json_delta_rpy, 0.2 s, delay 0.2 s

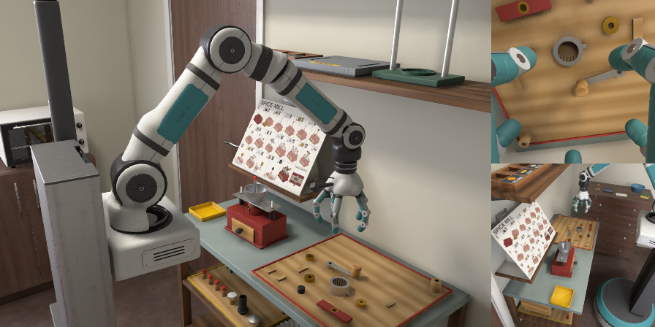R 602 -97 239, 1 -1 -100, 84 54 0, 104, tips 0 -60 146, 57 -18 147, 35 48 146, -35 49 147, -57 -19 146. Camera -193 -948 818, 46 82 -34, 87 -49 0

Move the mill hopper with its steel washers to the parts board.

{"arm": {"position": {"x": -3.7, "y": 47.4, "z": 6.8}, "rotation": {"roll": -0.5, "pitch": 0.0, "yaw": 2.2}}}
